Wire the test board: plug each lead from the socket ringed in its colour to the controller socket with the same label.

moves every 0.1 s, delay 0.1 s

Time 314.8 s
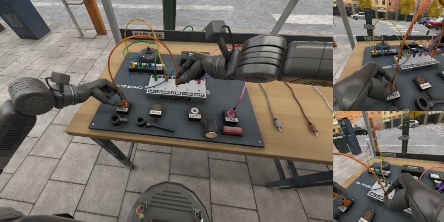C555 R510574334433575501503500600001t514536624i516559626m506544565r490543558l478541553e614531277 L457592327565576497492504400004t514466624i520439627m506455563r490457556l478458551e377593252

Lt501501500i499499500m500501503r500501502l500501502
Lt501500500i497500499m500501507r500503503l500501503
L502498499501500505500t501502500i497499499m500502507r500502506l501502505
L504496499501501513500i497499499m500500506r500501504l501501503
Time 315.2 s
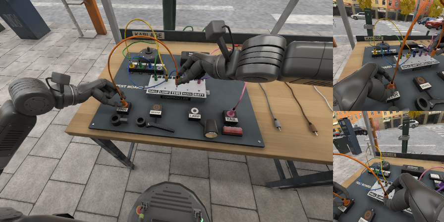C555 R510574334433575502503500600001t514536624i516559626m506544565r490543558l478541553e614531277 L457592327565576497492504400007t514469624i519436626m506456566r490459558l478459553e377593251

L505494499501501520500i498499500m500500505r500500503l501502503
L505494499501501522500m500500502r500500502l501501503
L505495499501501523500i499500500m500500502r500500502
L506495499500501522500r500500502
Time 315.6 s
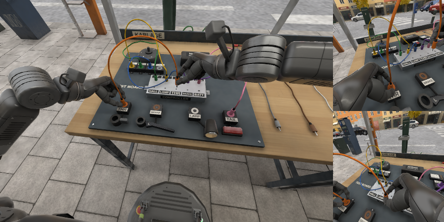C555 R510574334433575502503500600001t514536624i516559626m506544565r490543558l478541553e614531277 L458591327545589498490502401010t515471624i516435626m506457573r490460563l479461557e376585263

L504495499500500518500r500500502l500500501
Lr500500502l500500501
hold
hold
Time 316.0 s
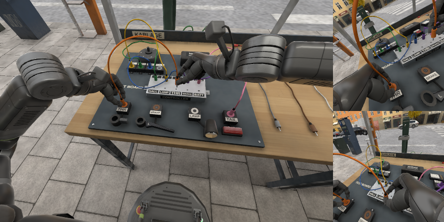C555 R510574334433575501503501600001t514536624i516559626m506544565r490543558l478541553e614531277 L458590327522597497489500401010t515471624i515435626m506457574r490460565l479461559e382583276

hold
L502499499
L502498498t500497500i500503500
Lt500495500i500505500
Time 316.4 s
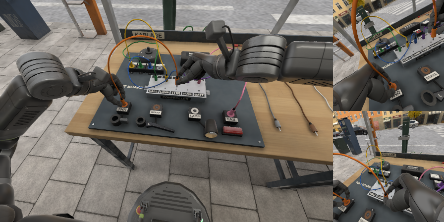C555 R510573334433575502503500600001t514536624i516559626m506544565r490543558l478541553e614531277 L459590327523597497489500401010t515471624i515435626m506457574r490460566l479461560e382583276

L501497499i500506500
L501498499t500495500i500506500m500500501
L501500499t500496500i501506500
Lt500499499i500503499
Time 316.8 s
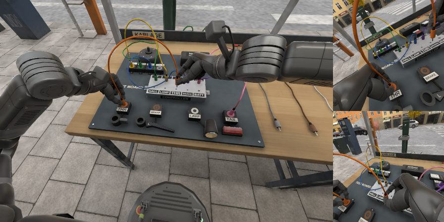C555 R510574334433575502503500600001t514536624i516559626m506544565r490543558l478541553e614531277 L459590327523597497489500401003t515466625i515440626m506457574r490460566l479461560e383583277

L500500499t502486495i503516494m500500498r500500499l500500499
L500500500499501500500t504472487i506529485m500500497r500500497l501500497
L499500500499501499500t505463481i508536479
L499501499m500500497r500500497
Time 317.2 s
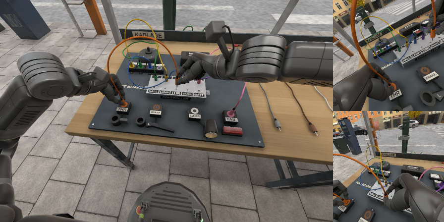C555 R510574334433575501503500600001t514536624i516559626m506544565r490543558l478541553e614531277 L459590327523597497488499401000t515465624i516443625m506457573r490460565l479461558e382583276

L499503498499500499500m500500497r500500497l501500497
L499506498m500500497
L499508498m500500497r500500497
L499510498m500500497r500499497l500500498
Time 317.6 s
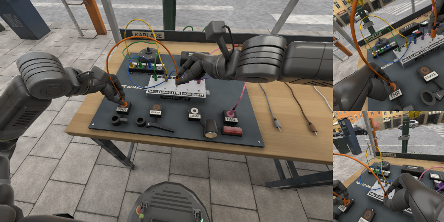C555 R510574334433575502503500600001t514536624i516559626m506544565r490543558l478541553e614531278 L458591327524597496488499401000t515463624i516443625m506456569r490460561l479461555e381583275

L499511497
Lm500500497r500499498l500499498
hold
Lm500500497r499499498
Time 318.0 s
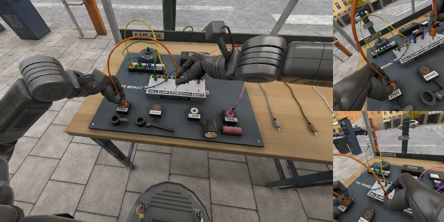C555 R510574334433574502503500600001t514536624i516559626m506544565r490543558l478541553e614532278 L458592327525597497488500401000t516463623i516443625m506456566r490459558l479461553e381584274

hold
Li508536479m500499498l500499499
L499507498499500501500
L500503499500500501500r500498499l500499499
L501500499
L501499499500500500500
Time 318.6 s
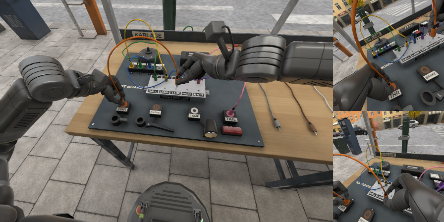C555 R510574334433575502503500600001t514536624i516559626m506544565r490543558l478541553e614532278 L458591327525597497488500401000t516463623i516443625m506455563r490458556l478459551e381584274

hold
L500499499
hold
hold
Lt503472488i505528486
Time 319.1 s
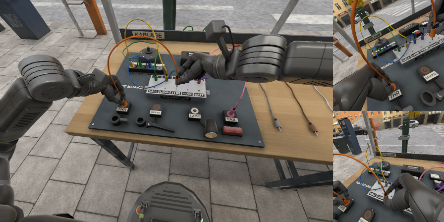C555 R510573334433575502503500600001t514536624i516559626m506544565r490543558l478541553e614531277 L459591327525597497488500401000t515463624i516443625m506455563r490457556l478459551e381584274

Lt501490497i502510497
Lt500501500i500499500
Lt500501500i499499500
L501499499t500502499i499499499
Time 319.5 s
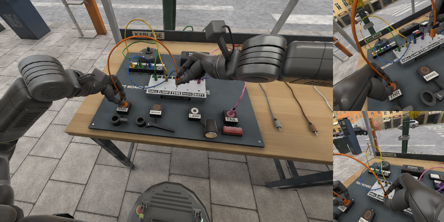C555 R510573334433575502503500600001t514536624i516559626m506544565r490543558l478541553e614531277 L459591327525597497488500401002t515465624i516441626m506455563r490457556l478459551e381584274

Li499498499
Lt500503500i499497500
hold
R500497499 L499497499t500504500i499496500m500500502r500501502l500501501
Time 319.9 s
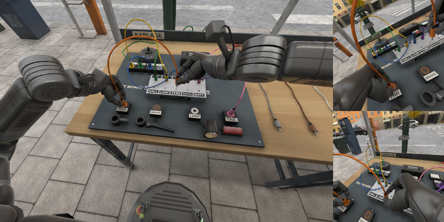C555 R510574334433575502503500600001t514536624i516559626m506544565r490543558l478541553e614531277 L459591327525597497488500401006t515468623i515438625m506455563r490457556l478459551e382584274

R500487499501501500500 L496492499t500503501i500497500m500501505r500502504l500501503
R501475500501502500500 L491486500m500501504r500503505l501502506
R501466501500504501500 L486479501m500501507r500501506
R501464502500507501500e494479496 L483473503500500499500m500500504
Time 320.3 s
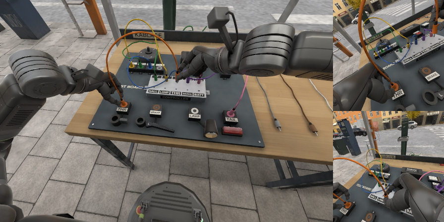C555 R510567334433574503505500600001t514536624i516559626m506544565r490543558l478541553e614529277 L456588327525597497488500401011t515471624i515435625m507456567r490460560l478461555e380582274

R500468505501511500500t500506498r500499501 L485472509499500496500m500499504r500499503l500500503
R501475508501516500500 L489474517499500493500m500500502r500500502l500500502
R501486511501520500500 L496481528499499488500m500500502r500500502
R501494513502523501500 L504486537498498483500t500496500i500503500m500500503r500501502l500500501
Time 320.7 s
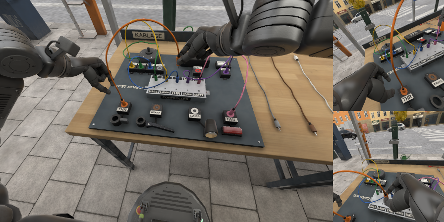C555 R510556338435574516523499597001t513535624i516559626m506544565r490542559l478541553e611521277 L451577333531595496488500401011t515471625i515435626m507456572r490459564l478461559e379578274

R500505512502521501500t501507498i501492497e480491513 L512492542498498479500t500494500i500505500
R500513509501516500500 L517496543498498478500t500495500i500505500
R501522505501511500500i501493498 L517498540499498480500t501490497i501510497m500500499r500500499l501500500
R501528502501506500500t502507498 L515499532499498484500t500499500i500502500m499500500r500500501
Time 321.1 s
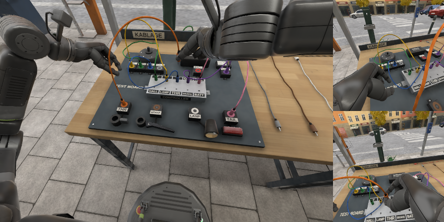C555 R510559343441573534547498588001t513535624i516558626m506544566r490542559l478541553e603518281 L457574350558582494490500400003t515466625i515440626m507456574r490460566l478461559e386584280

R501532499e496514510 L509499517500498491500r500500501
R501533499500501500500 L504499505m500500501r500500501
R500533498
R500532498
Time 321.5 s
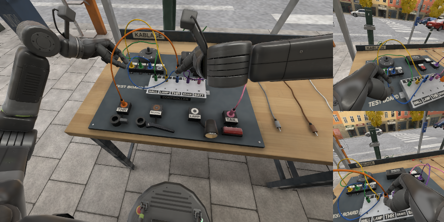C555 R510572344442573537551497586001t513536624i516559626m506544566r490542559l478541553e600523285 L459574356566575495492500400001t515465625i516441626m506456574r490460566l479461559e390588284

R501527499e498516507 L501499499500500500500
R501521500t502506499i501492497e498510505
R501511499e498506503
hold
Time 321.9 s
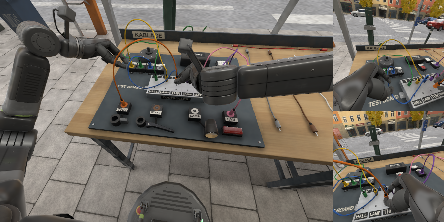C555 R510583344442573536551497586001t513535624i516558626m506544566r490542559l478541553e600530288 L460574356566575495492500400002t515465625i516441626m506456574r490460566l479461559e390588283

hold
hold
hold
hold
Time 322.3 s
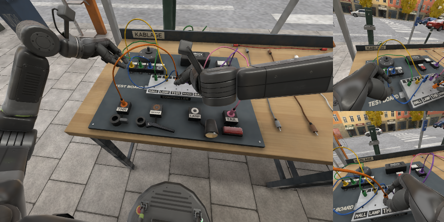C555 R510583343442573536551497586002t514534625i516557626m506544566r490542559l478541553e600530289 L460574356566575495492500400002t515465625i516441626m506456574r490460566l479461559e391588284

hold
hold
R500503498
R500507497
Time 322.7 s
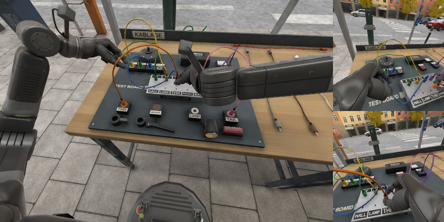C555 R510583343442573537551497586002t514534625i516557626m506544566r490542559l478541553e600530289 L460574356566575495492500400002t515465625i516441626m506456574r490460566l479461559e391588283

R500508497
R501506499
R501506499
R501506499
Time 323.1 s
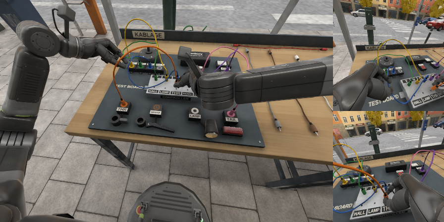C555 R510586343442573536551497586002t514534625i516557626m506544566r490542559l478541553e599533289 L460574356566575495492500400002t515465625i516441626m506456574r490460566l479461559e391588283

R501503499
hold
R501501499t501508498i501492498r500500499
Rt501510497i501490497m500500499r500501499l501500499
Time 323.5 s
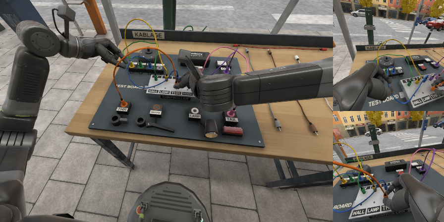C555 R510587343442573537551497586002t514534625i516557625m506544566r490542559l478541553e599534290 L460574356566575495492500400002t515465625i516441626m506456574r490460566l479461559e391588284

Rt502511497i502489497m500500498r500501498
R501501500499499501500t502517494i503484494
R502501501497497502500t503521492i504479491l500500499
R503501502496496502500t502522492m500501499r500501499
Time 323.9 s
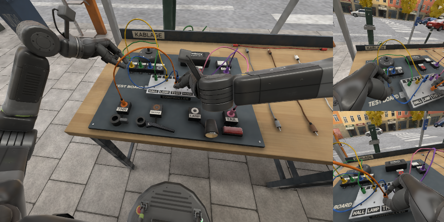C555 R510588343441573535550498587001t515535625i516557626m507544564r490543557l479541552e600534290 L460574356566575495492500400002t515465625i516441626m506456574r490460566l479461559e391588284

R502502501l500501499
R501504499
R501505499
R501506499
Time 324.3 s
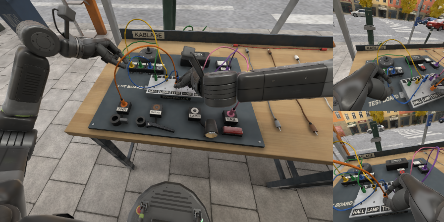C555 R510588344439573532547501588001t515535624i516556626m507545563r490543557l478542551e602534289 L460574356566575495492500400002t515465625i516441626m506456574r490460566l479461559e391588284

R501507499
R501505499e498500501
hold
hold
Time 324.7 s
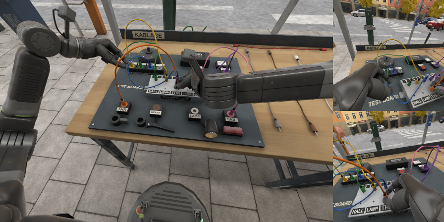C555 R511589344439573532547501588001t516535625i516556626m507545563r490543557l478542551e602535289 L460574357566575495492500400002t515465625i516441626m506456574r490460566l479461559e391588284

hold
hold
Rt502521492r500500499
Rt501515494i502486494m500500502r500499501l501499501
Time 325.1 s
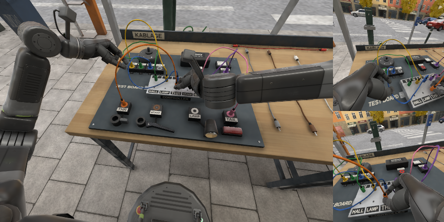C555 R511589344439573532547501588001t516535625i516556626m507545563r490543557l478542551e602535289 L460574357566575495492500400002t515465625i516441626m506456574r490460566l479461559e391588284

Rt500505498i500498498m500499504r500496504l500499503
Rt499497500i499506500m500499506r500498508l501497506
Rt499496500i499506500m500499508r500499507l501498507
Rt498496500i499506500r500500505l500499505
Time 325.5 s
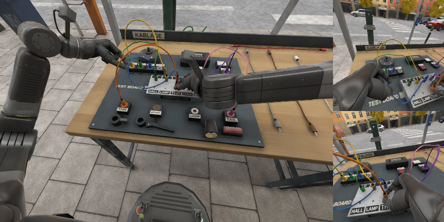C555 R511590344439573531547501588003t516534624i516559625m507544568r490540562l479540556e601535289 L460574357566575495492500400002t515465625i516441626m506456574r490460566l479461559e391588284

Rt499497500i499505500m500499504l500500502
Rt500499500m500500502r500500502l500500501
R501498499500500499500t500498500i499504500r500500501
R499497500496500492500
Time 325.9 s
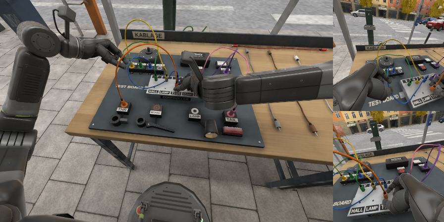C555 R511591344440573531547501588009t515530624i515564625m507544574r490540566l479539559e601535289 L460574356566575495492500400002t515465625i516441626m506456574r490460566l479461559e391588284

R498494501491501484500
R496492501489501479500
R495492501489500478500e464469507
R496493501489500478500i500501501e462474507
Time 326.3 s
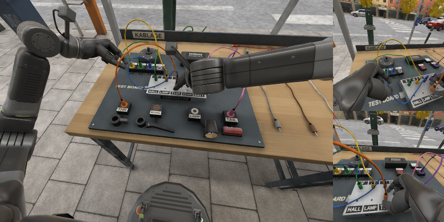C555 R510589344458588522548501587011t515529624i515566625m507544574r490540566l479539559e593527291 L460574356566575495492500400002t515465625i516441626m506456574r490460566l479461559e391588283

R497494500489500480500e463480506
R498496499493500487500i500500501
R500497499497500495500i500498500
hold
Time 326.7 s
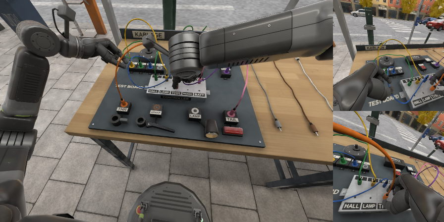C555 R509588344480597511548500588012t515529624i515567626m507544574r490540566l479539559e580518293 L460574356566575495492500400002t515465625i516441626m506456574r490460566l479461559e391588283

Ri500498499
hold
hold
R500500500
R500500501t500502500i500498500
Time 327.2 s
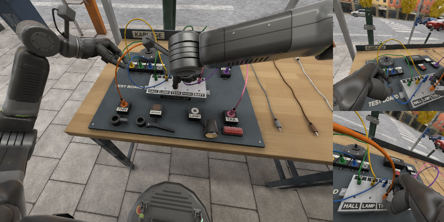C555 R510588344480597511548500587011t515529624i515565625m507544574r490540566l479539559e580518293 L460574356566575495492500400002t515465625i516441626m506456574r490460566l479461559e391588283

R500499500t500504500i500496500
hold
Rt500504500i500496500
R501499499t500504500i500496500
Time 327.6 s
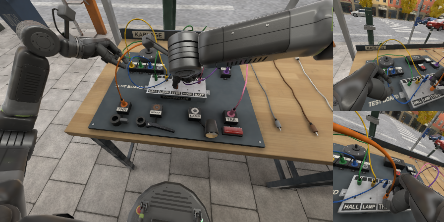C555 R509588344480597511549500587006t515532624i515562625m507544574r490540566l479539559e579518293 L460574356566575495492500400002t515465625i516441626m506456574r490460566l479461559e391588283

R501500499501500500500t500504500i500496500
Rt500502500i500499500
R501500498502500500500t502514496i503486495m500500499r500500499l500500499
R501501497503501501500t503528488i505472487m500500497r500500497l500500497
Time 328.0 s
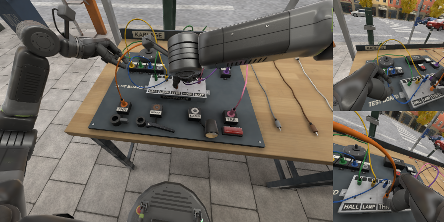C555 R509588344480597512548500587003t515534625i516559626m507544574r490540566l479539559e579518293 L460574356566575495492500400002t515465625i516441626m506456574r490460566l479461559e391588284

R501502497t505537480i508463478l501500497
R501504497m500500497r500500497
R501506497i507464479m500500497r500500497l501501498
R502509497m500500497l500500498
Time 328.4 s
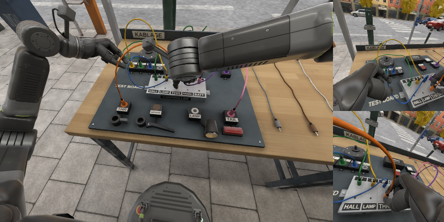C555 R509588344479597515549497587000t515537624i516558625m507544571r490540563l479539557e580518293 L460574356566575495492500400002t515465625i516441626m506456574r490460566l479461559e391588284

R501512497m500500497r500500497l500500498
R501513497i508463479m500500497r500500497l500500498
R501513497
Rm500500497r500501497l500501498
